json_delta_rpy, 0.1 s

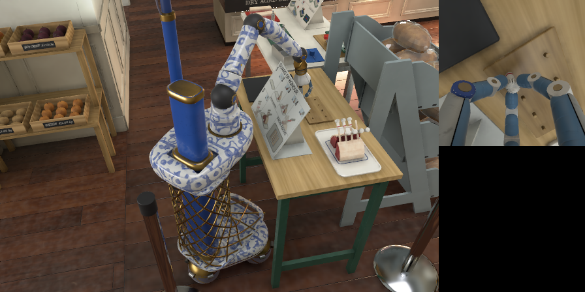R 571 -126 51, 13 -11 -98, -20 -98 9, 16, tips 0 -15 146, 14 8 146, -14 8 146. Base. Camera -966 -855 1182, 56 49 -66, 63 -78 -5

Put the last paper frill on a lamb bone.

{"arm": {"grip": 0.01, "middle": {"middle_x": -0.7, "middle_y": -0.2, "middle_z": -1.0}}}
